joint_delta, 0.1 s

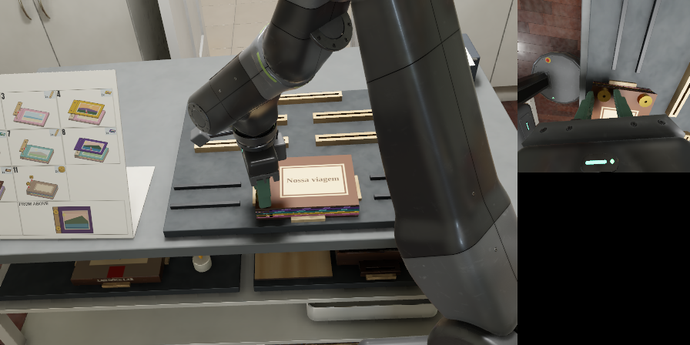R joints -44 35 98 0 46 123, 423 256 950, 1 0 -100, 98 19 1, 36. Torso joints 497. Base. Camera -198 222 1586, 72 4 -69, -2 -100 -8

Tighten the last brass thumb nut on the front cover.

R500489496500516500500 B500500500
